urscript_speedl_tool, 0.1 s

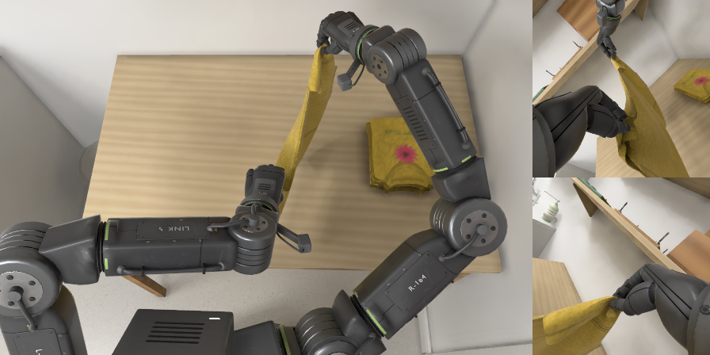R 89 665 579, -22 91 35, -49 -42 77, 0, tips 14 32 105, 17 45 106, 4 42 106, -10 38 103, -23 39 92. L -10 731 304, 5 96 29, -15 29 -94, 0, tips 11 -33 105, 17 -45 106, 6 -45 106, -11 -39 102, -23 -40 91. Base. Camera 1952, -3 91 41, 100 4 0

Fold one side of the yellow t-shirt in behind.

speedl(in_tool([-0.005, 0.010, 0.001, 0.00, 0.00, 0.00]), a=5) # right
rq_move(255) # right
set_thumb([0.000, 0.000, 0.000]) # right
set_index([0.000, 0.000, 0.000]) # right
set_middle([0.000, 0.000, 0.000]) # right
set_ring([0.000, 0.000, 0.000]) # right
set_little([0.000, 0.000, 0.000]) # right
speedl(in_tool([0.017, 0.005, -0.004, 0.00, 0.00, 0.00]), a=5) # left
rq_move(255) # left
set_thumb([0.000, 0.000, 0.000]) # left
set_index([0.000, 0.000, 0.000]) # left
set_middle([0.000, 0.000, 0.000]) # left
set_ring([0.000, 0.000, 0.000]) # left
set_little([0.000, 0.000, 0.000]) # left
set_base([0.000, 0.000, 0.00])
